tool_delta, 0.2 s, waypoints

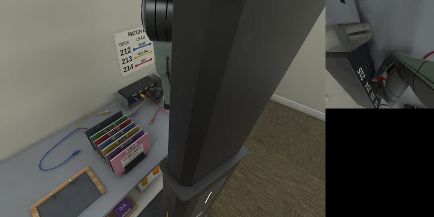R -113 686 907, -100 -1 -1, -1 100 4, 0, tips 20 41 129, 28 66 132, 8 55 75, -14 52 67. Base. Camera 1552, 0 67 74, 100 0 0

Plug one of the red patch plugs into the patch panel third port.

R500500500494494503501t504516493i500485490m500500498r500500500 B500500500
